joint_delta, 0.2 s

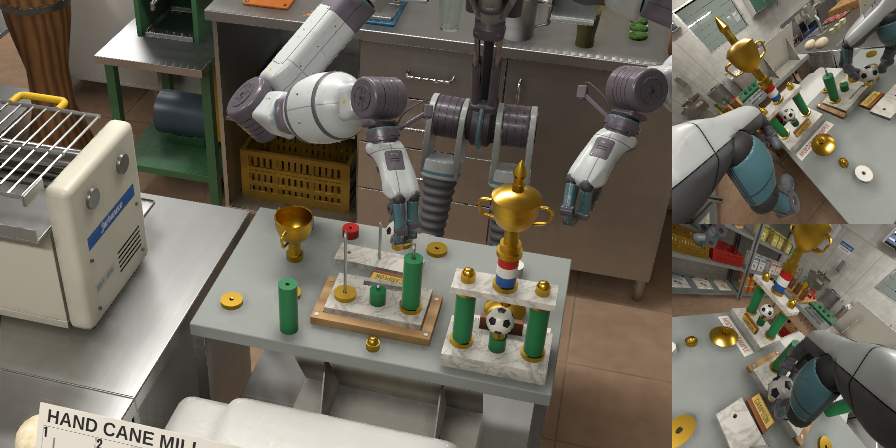R joints 50 34 -42 120 39 -87 28, 620 -66 143, 0 -1 -100, 89 45 0, 36, tips 21 30 153, 34 86 155, 9 86 154. L joints 71 72 -61 127 61 -65 38, 577 269 205, 0 0 -100, -94 33 0, 29, tips 24 -24 133, 24 -92 135, 9 -54 93. Torso joints 552. Base. Camera 2157 236 1273, -78 -22 -58, -27 96 0

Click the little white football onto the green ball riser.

R519493511458478487532485t505541485i497478494m499481493 L500500500499500500499501t500501500i500500500m500500500 B500500500
